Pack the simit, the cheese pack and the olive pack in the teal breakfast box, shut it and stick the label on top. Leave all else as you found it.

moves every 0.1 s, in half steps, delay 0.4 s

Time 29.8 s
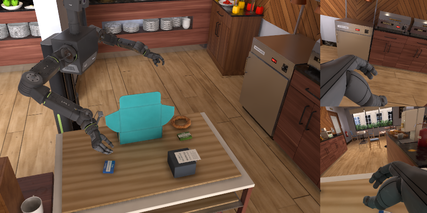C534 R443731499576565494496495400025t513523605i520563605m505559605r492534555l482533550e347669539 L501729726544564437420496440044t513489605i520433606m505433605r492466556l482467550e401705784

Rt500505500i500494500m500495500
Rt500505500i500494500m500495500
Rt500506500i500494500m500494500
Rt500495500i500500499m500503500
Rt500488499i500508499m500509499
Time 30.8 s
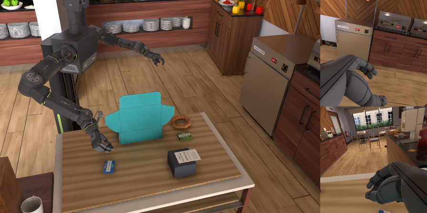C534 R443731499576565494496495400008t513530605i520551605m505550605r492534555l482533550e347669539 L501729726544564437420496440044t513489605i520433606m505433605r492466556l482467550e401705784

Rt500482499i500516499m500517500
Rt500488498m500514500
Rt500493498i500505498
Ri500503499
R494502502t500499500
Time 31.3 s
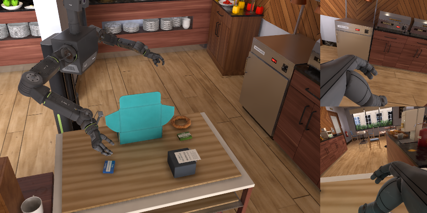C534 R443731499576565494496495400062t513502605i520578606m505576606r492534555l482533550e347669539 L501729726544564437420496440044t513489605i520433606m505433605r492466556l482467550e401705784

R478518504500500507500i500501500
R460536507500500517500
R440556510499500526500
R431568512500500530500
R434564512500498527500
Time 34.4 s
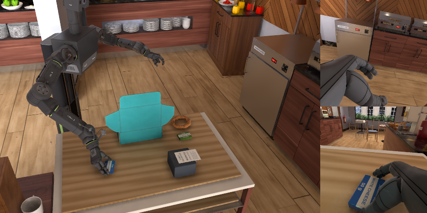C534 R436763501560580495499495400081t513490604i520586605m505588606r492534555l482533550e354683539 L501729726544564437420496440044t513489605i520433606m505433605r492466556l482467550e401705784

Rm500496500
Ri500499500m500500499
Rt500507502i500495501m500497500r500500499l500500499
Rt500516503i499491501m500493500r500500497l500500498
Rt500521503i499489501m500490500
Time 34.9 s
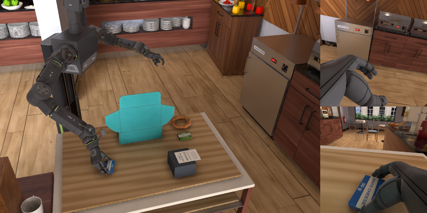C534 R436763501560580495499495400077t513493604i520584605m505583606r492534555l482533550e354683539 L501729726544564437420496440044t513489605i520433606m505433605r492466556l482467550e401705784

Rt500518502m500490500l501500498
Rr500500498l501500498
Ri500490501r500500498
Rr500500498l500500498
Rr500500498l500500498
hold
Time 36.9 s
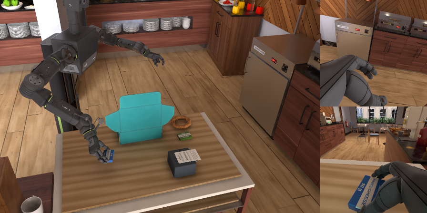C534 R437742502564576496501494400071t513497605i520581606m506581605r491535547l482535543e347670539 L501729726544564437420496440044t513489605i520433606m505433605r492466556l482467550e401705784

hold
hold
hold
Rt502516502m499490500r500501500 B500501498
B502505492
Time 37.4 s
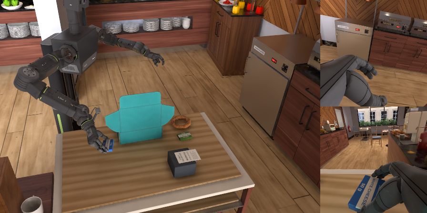C534 R437730503569572497502495400071t513497605i520581606m506581605r491535547l482535542e343662541 L501729726544564437420496440044t513489605i520433606m505433605r492466556l482467550e401705784

B504510482
B506514473
B508519464
B510524456
Rt499516502i499489501 B512528448
B514531441
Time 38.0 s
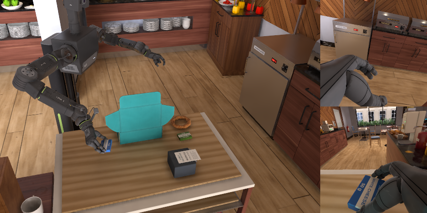C534 R433730503570572496499495400071t514497605i520581606m505580605r492536547l482535542e341662543 L503729724543564436419496442044t513489605i520433606m505433605r492466556l482467550e405705784

B515534435
B517537430
B518539425
B519540422
B519541421
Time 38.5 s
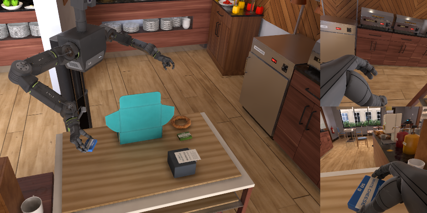C534 R412730504568572483482495402071t513496605i520580606m505580606r492536547l482535542e328662559 L520729709531564430410496457044t513489605i520433606m505433605r492466556l482467550e434705786

B519542420
B519542420
B519541421
B519540424
B518538428
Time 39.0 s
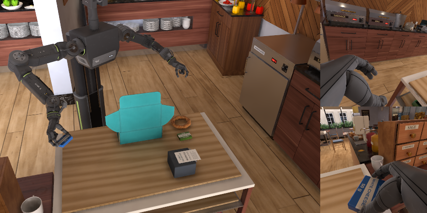C534 R379730512560572465455495411071t513496605i520580606m505580606r492536547l482535542e314662590 L541729679509564424401496485044t513489605i520433606m505433605r492466556l482467550e480705776

B516536433
B514533438
B513529444
B511525452
B509521460
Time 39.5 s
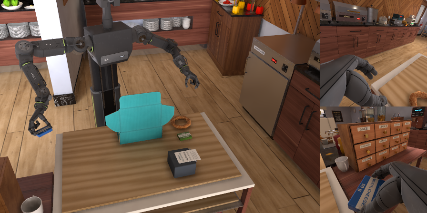C534 R349730531547572449431495428071t513496605i520580606m505580606r492536547l482535542e309662624 L552729643487564425401496514044t513489605i520433606m505433605r492466556l482467550e523705754

B507517468
B505512477
B503507487
hold
hold
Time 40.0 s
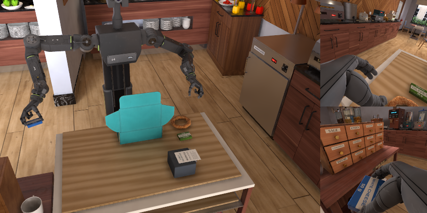C534 R332730548536572440418495444071t513496605i520580606m505580606r492536547l482535542e312662647 L554730617472564429406496534044t513489605i520433606m505433605r492466556l482467550e547705732

R528496501499492498500 L493518490503498500500
R566492501500482497500 L492542479503496500500
R609486498500470497500 L490570463506494501500
R638484497499462496500 L485586454508494501500
R653482497499456496500 L484580455508494501500
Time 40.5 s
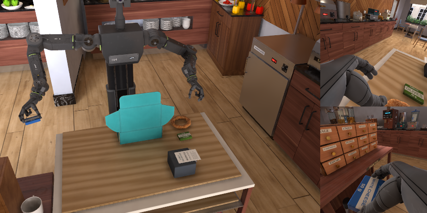C534 R329730552533572439415495448071t513496605i520580606m505580606r492536547l482535542e313662652 L553729611469564430408496538044t513489605i520433606m505433605r492466556l482467550e552705726

R657480499501454494500 L484562465
R660480500501454494500 L487538480
R662478499500454493500
R663478500500452493500 L498506497500498500500
R663480497498452494500 L500502500
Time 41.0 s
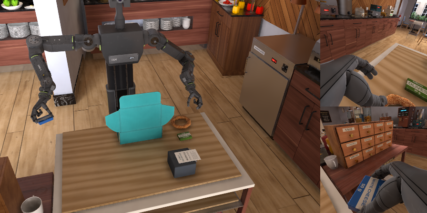C534 R349728552546571446426496432071t513496605i520580606m505580606r492536547l482535542e313666650 L551742604471567432406494534044t513489605i520433606m505433605r492466556l482467550e547716718

R662480499498454494500
R656480498498456494500
R632482499499462496500
R603486500499470496500
R564490502
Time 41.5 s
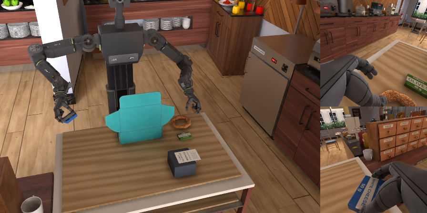C534 R382724551563569464451499413071t513496605i520580606m505580606r492536547l482535542e317677642 L549747601472568432406494533044t513489605i520433606m505433605r492466556l482467550e544720714

Rt499516502m501491500
hold
hold
hold
hold
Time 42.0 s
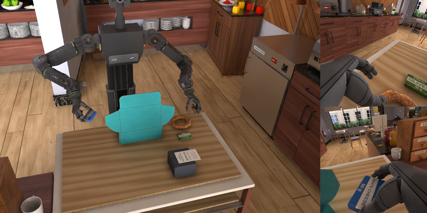C534 R407722551571567480474500404071t513496605i520580606m505580606r492536547l482535542e325688632 L550747601472568432406493533044t513489605i520433606m505433605r492466556l482467550e544720714

hold
R498500501t502516502
hold
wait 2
L495512494
L492526483
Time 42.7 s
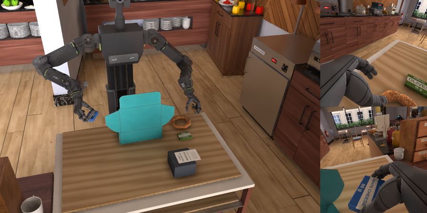C534 R409721551572567481475500403071t512496605i520580606m506580606r492536547l482535542e325689631 L550747601472568432406493533044t513489605i520433606m505433605r492466556l482467550e544720714

L488540474e484522472
L486546471500502500500e480524467
L484550469
L484550469
L486546471501500502500
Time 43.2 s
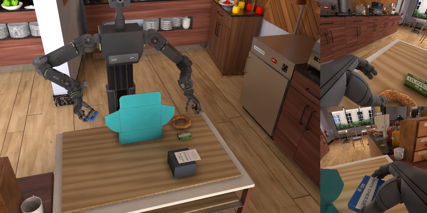C534 R409722551572567481475500403071t513496605i520580606m506580606r492536547l482535542e325689631 L549749600472568432406493533044t513489605i520433606m505433605r492466556l482467550e543721713

L488540474
L492526483
hold
hold
R500498503
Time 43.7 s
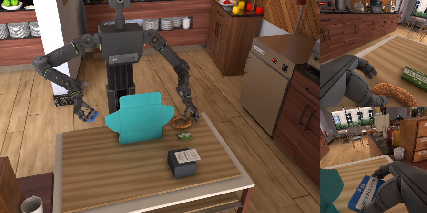C534 R409722551572567481475500403071t513496605i520580606m506580606r492536547l482535542e325689631 L546759593471568433406493534044t513489605i520433606m505433605r492466556l482467550e539727707

Rt502516502m499491499
L498500501
Lt500497500i500503500m500503500
Lt500495500i500505500m500505500
Lt500495500i500505500
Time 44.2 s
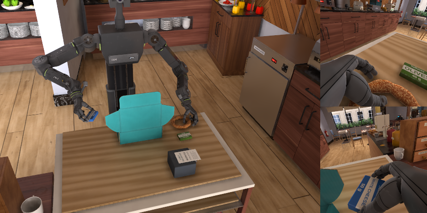C534 R408722551572567481475500403071t513496605i520580606m506580606r492536547l482535542e325689631 L546762591471568433406492533044t513489605i520433606m506433605r492466556l482467550e537728704

Lt500495500i500506500m500505500
Lt500496500i500506500m500505500
Lt500496500i500506500m500505500
Lt500496500i500506500m500505500
Rt499516502 Lt500496500i500506500m500505500
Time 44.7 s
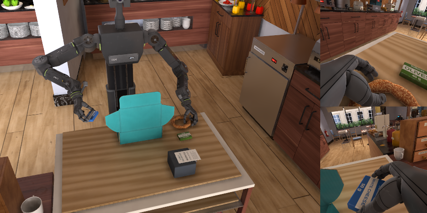C534 R408722551572567481475500403071t514496605i520580606m505580605r492536547l482535542e325689631 L545762591471568433406492533036t513485605i520437606m506437605r492466556l482467550e537729704

Lt500495500i500506500m500505500
Lt499500500i500506500m500503500
Lt500501500m500500499
Lt500491498i500504498m499504498r500500499
Lt501484496i499505497m499507497r500500497l500500498
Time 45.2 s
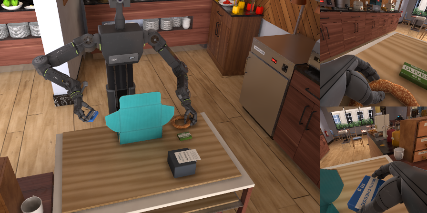C534 R408722551572567481475500403071t513496605i520580606m505580605r492536547l482535542e325689631 L545762591471568433406492533023t513480605i520447606m506444606r492466556l482467550e537729704

Lt501483496i499506498l501500498
L500496503t501485496i499505498
L501476502r500500498l501500498
L501452502499500498500t500487497i499506498r500500498
L494426499r500500498l500500498
L484408499497502500500e527476492
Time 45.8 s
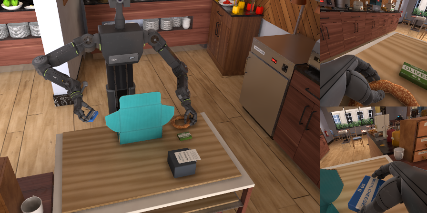C534 R408722551572567481475500403071t513496605i520580606m505580605r492536547l482535542e325689631 L545762591471568433406492533019t513479605i520449605m505445605r492466554l482467549e537729704

L465394496496506501500t503486496m500508497r500500498l500500498e526476488
L445388494496508501500t504484495i499505498r500500498e522480479
L423392488497510502500t504482495i499506498m500509497r500500498l500499498
L406402478495512504500r500499498
L390426467495514504500i499507498m500510497
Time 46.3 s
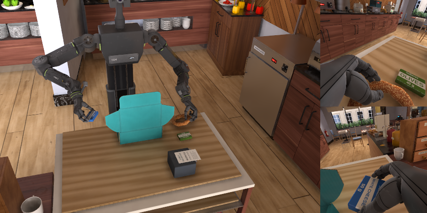C534 R409722551572567481475500403071t513496605i520580606m505580605r492536547l482535542e325689631 L545753591471568433406493533017t511478604i520451605m505445605r492467551l482467546e539726704

L380450457495514504500t503482494l500499499
L374474449495514504500e450528420
L374488445494512502500e441526419
L372496443494512502500i498507497m499510496r499499499e435524421
L372498443494512502500e429522423
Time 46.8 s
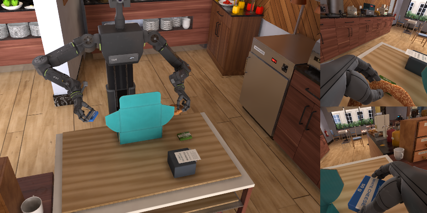C534 R408722551572567481475500403071t513496605i520580606m505580605r492536547l482535542e325689631 L530733587466566433408493539016t512477604i520451605m506446605r492466548l482466544e540725697

L371498445495512504500e427518422
L371500445495512504500
L372500443495512504500
L379500446496512501500
R500498503500498500500 L396498455496510501500t504483495r500499500
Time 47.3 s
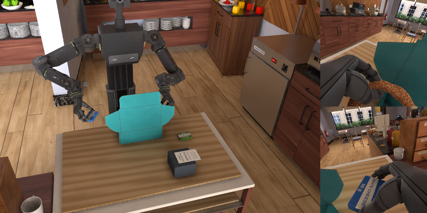C534 R408722551572567481475500403071t513496605i520580606m505580605r492536547l482535542e325689631 L504730576460563434412493547015t512476604i520451605m506446605r491465547l482465543e528731681

L419500466497508502500e453494458
L451498482e472494473
R504496505500500500500 L477498492498504501500
hold
hold
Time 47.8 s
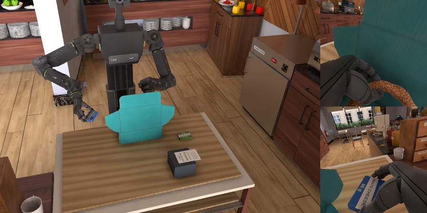C534 R408722551572567481475500403071t513496605i520580606m505580605r492536547l482535542e325689631 L479730565454561436416494554015t512476604i520451605m506447605r491465547l482465543e512733668

hold
hold
L502520503508498497500
L504544505515494494500
L502568506522492489500
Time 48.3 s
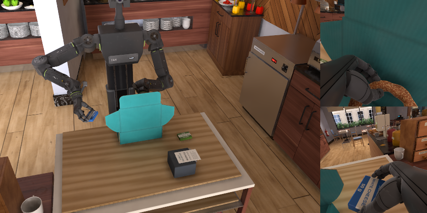C534 R408722551572567482475500403071t513496605i520580606m505580605r492536547l482535542e325689631 L473730562452560436418494556014t513476604i519451605m506447605r491464547l482465543e509732664

L503584508526490485500
Rt499515502i500489501 L503594508530488483500e476500488
L502594509530488483500e474496485
L503586508526490485500e476496485
L502574506522492489500
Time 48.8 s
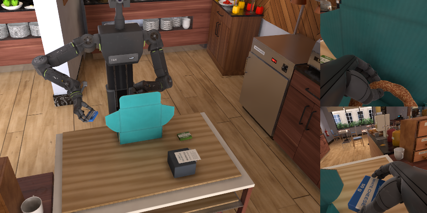C534 R408722551572567482475500403071t513496605i520580606m505580605r492536547l482535542e325689631 L473738562456567440416493554014t513476604i519451605m506448605r491464547l482465543e508733664

L502560506
L502546503
Rt502516502m500492500 L501530504
hold
Lt499484494i499509497
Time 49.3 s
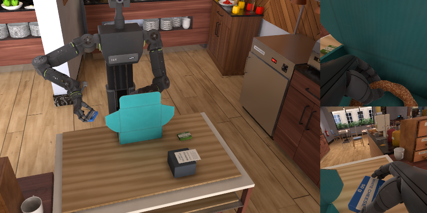C534 R408722551572567482475500403071t511496605i520580606m505580605r492536547l482535542e325689631 L473756563467581451412493546014t514476604i519451605m506448605r491464547l482465543e503733662

hold
L501500502t498485495
hold
Lt498489497i498507498m500506497
Lt499496499i499502499m500502499
L501498502t500501500i500499500m500499500
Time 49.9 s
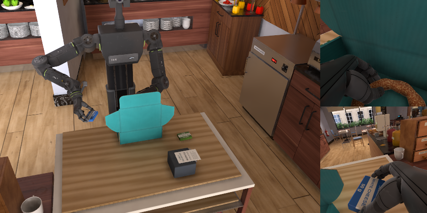C534 R408722551572567482475500403071t512496605i520580606m505580605r492536547l482535542e325689631 L473761563468582452411492546013t516474604i520450605m505447605r491464547l482465543e501733663

Lt500501500i501499500m500499500
Lt500502500i500498500m500498500
Lt500502500i500498500m500498500
Lt499506500i500493500m500494500r500501501l500500501
Lt498512500i500487500m500489500r500501504l500501503
Lt498516501i500483500m500485500r500501503
Lt498518501i500481500m500483500r500501506l501502503
Lt498516500i500484500m500485500l501501503
Rt502515502i499490501 Lt499509500
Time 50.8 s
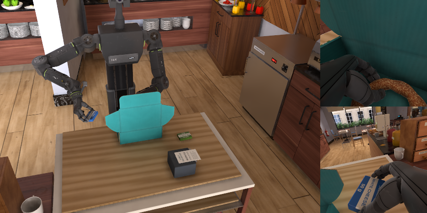C534 R408722551572567482475500403071t512496605i520580606m505580605r492536547l482535542e325689631 L473761563468582452411492545024t516480604i520444605m506442606r491465548l482465544e501733663

Lr500500502
Lt500501500l500500502
hold
hold
R505500504
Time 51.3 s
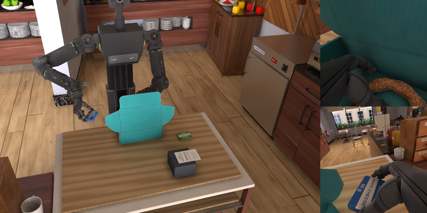C534 R408722551572567482475500403071t513496605i520580606m505580605r492536547l482535542e325689631 L473761563468582452411492545069t513502605i520421606m506421606r491466554l482467548e501733663

R528502511498494501500e510504487
R556506521498486504500 L502494503
R590510530496478508500 L501472502491504504500
R617514539496470511500 L503444500483506508500
R634516545496466511500 L503414500475510514500i500499500e530500510
R643514547496464511500 L503394500470512517500e537498512
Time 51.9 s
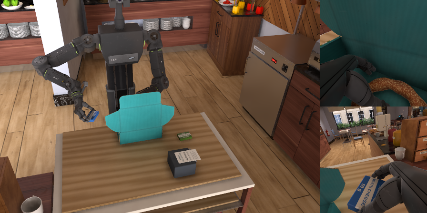C534 R410722551572567482477500403071t514496605i520580606m505580605r492536547l482535542e326689631 L473761563468582452411492545069t513502605i520420606m506420606r492466555l482467550e501733663

R643516547496464511500t499515502 L508384507466514518500e545496516
R643516547494464512500 L519386518466518518500
R643516547494464512500 L544410549474522512500i500498500
R644514549494464512500e606524448 L571438582484526505500
R646516551496466511500e610516450 L589462605490528497500i500500499
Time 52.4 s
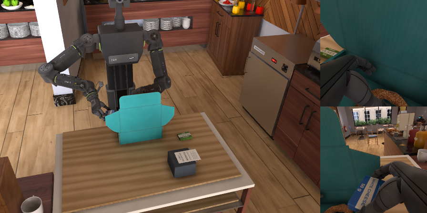C534 R434725559570572496498496400071t514496605i520580606m505580605r492536547l482535542e336696622 L473747563460572444414492551069t513502605i520421606m506420606r492466555l482467550e505733664

R646514551496466511500 L601476614495530494500i500501500
R642514549496466511500 L612488609497532492500e639442621
R634514545494468509500 L621498594498534491500e637416619
R610512537494472509500 L632510559500536490500e627396595
R582510529495478506500 L640522523500536490500e606388561
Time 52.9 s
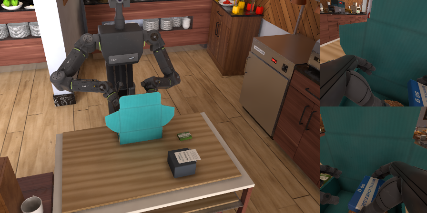C534 R463729568563577510522494403071t512496605i520580606m505580605r492536547l482535542e355703611 L484732575447562441424496565070t513502605i520419605m506420606r492466555l482467550e521733676

R549504518 L642532483498534491500e582396516
L641538454498530491500
L639542435498526491500
L641542424497524490500
L639540423496522491500
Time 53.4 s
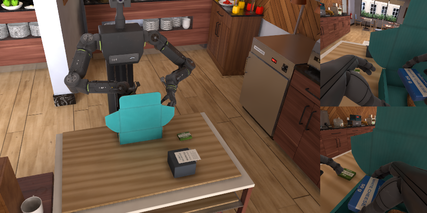C534 R486732576555582519542493409071t512496605i520580606m505580605r492536547l482535542e376703605 L509734588439565455442501581070t513502605i520420606m506420606r492466555l482467550e547718696

Rt502515502 L631538424496522491500
L603532437495520494500
L572526453496516495500
L540516473498510497500
hold
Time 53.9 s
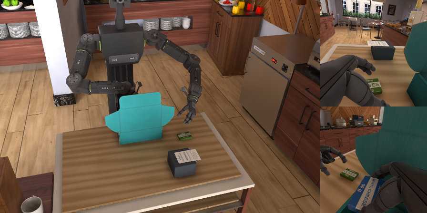C534 R488733577554582519543493410071t512496605i520580606m505580605r492536547l482535542e379703605 L536744575435568467459504591070t513502605i520420606m506420606r492466555l482467550e553706687

R497498502
L500500503499500498500
Rt500515502
hold
hold
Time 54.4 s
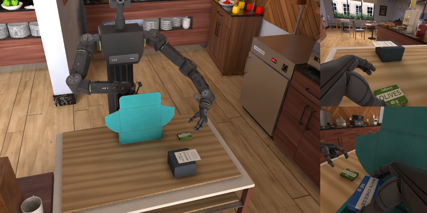C534 R488733577554582519543493410071t514496605i520580606m505580605r492536547l482535542e379703605 L548748567433569472467507594070t513502605i520420606m506420606r492466555l482467550e546708672

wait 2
L496498501
R496498501 L493496500
hold
Rt499515502
hold
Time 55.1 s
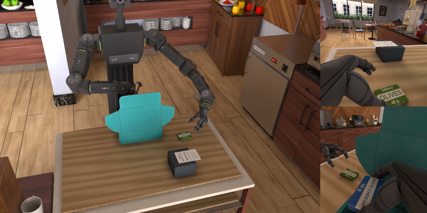C534 R488733577554582519543493410071t513496605i520580606m505580605r492536547l482535542e379703605 L548748567434569472467507594070t513502605i520420606m506420606r492466555l482467550e546708671

hold
R496498501500510503500
R492504499498518507500
R492532499495520514500
R494564499493516518500
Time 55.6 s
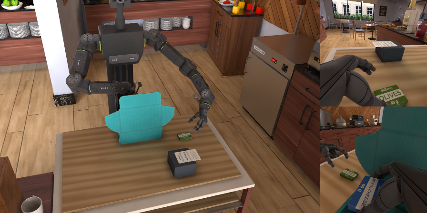C534 R488733576554582519543493410071t512496605i520580606m505580605r492536547l482535542e379703605 L548748567434569472467507594070t513502605i520420606m506420606r492466555l482467550e546708671

R497592502493510520500
R500606503491506522500e532530516
R500604503493502520500 L497498502
R498594504493502518500
R497578502
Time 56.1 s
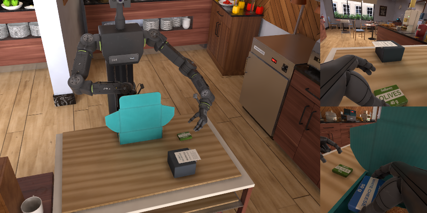C534 R487739576550586512535493406071t512496605i520580606m505580605r492536547l482535542e381706606 L548748567434569472467507594070t513502605i520420606m506420606r492466555l482467550e546708671

R498560504
R497536502
R497518502498500501500t502515502
R497506502
hold
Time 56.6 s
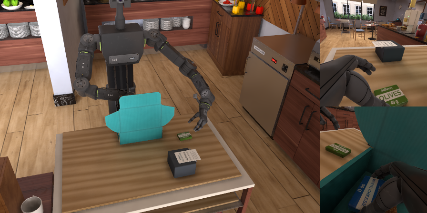C534 R487758576539592508534494406071t512496605i520580606m505580605r492536547l482535542e387712609 L548748567434569472467507594070t513502605i520420606m506420606r492466555l482467550e546708671

hold
hold
Rt499511502i500492501m500494500
Rt500504501i500497500m500498500
R498498501t500499500i500501500m500501500
